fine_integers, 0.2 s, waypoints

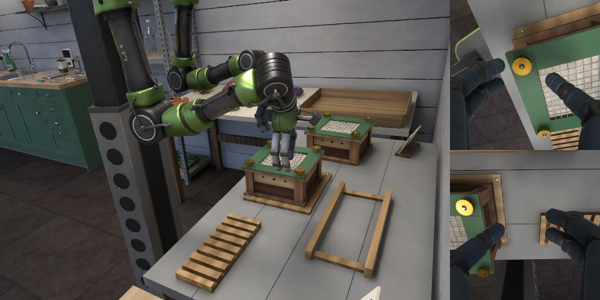R 455 -195 195, 0 -1 -100, -15 -99 1, 44, tips 0 -31 145, 12 31 146, -12 30 147. L 366 94 163, 0 0 -100, 82 -58 0, 45, tips 0 32 145, 12 -30 147, -12 -31 146. Base. Camera 564 -938 565, -31 86 -40, 95 30 -10
45523,-19538,19456,31190,-2417,31,4443,0,-3124,14503,1152,3056,14642,-1152,3002,14662,36594,9446,16331,27889,14453,81,4482,0,3166,14513,1151,-2993,14691,-1152,-3058,14647,0,0,0

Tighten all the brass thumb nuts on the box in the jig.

46931,-13204,18891,31341,2092,15,4459,0,-3140,14503,1152,3075,14640,-1151,3006,14660,36369,9208,13976,27807,14510,74,4506,0,3184,14514,1151,-3012,14689,-1152,-3075,14644,16,-6,1
